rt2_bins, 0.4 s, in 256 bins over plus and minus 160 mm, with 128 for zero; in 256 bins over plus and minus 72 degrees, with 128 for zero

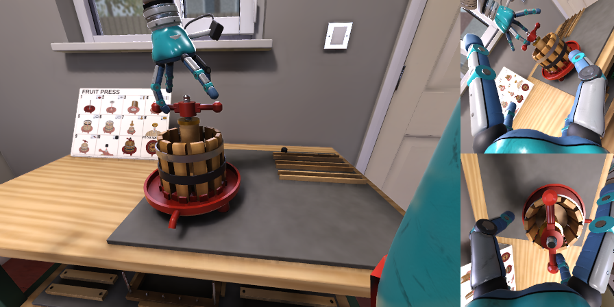R 482 -290 253, -3 -25 -97, 9 96 -25, 97, tips 0 -53 123, 98 0 107, 0 57 123, -98 0 106. L 457 12 216, 13 -98 -13, -99 -12 -8, 120, tips 0 67 123, 93 0 112, 0 -66 123, -93 0 112. Base. Head -46 24. Camera 141 -66 297, 63 -66 -41, -72 -70 0

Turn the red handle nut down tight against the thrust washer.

0 126 83 127 128 127 130 57 128 128 128 128 128 128 128 126 127 128 128 128 128 128 128 128 128 128 13 128 128 128 128 128 128 128 128 128 128 128 128 128 128 128 128 128
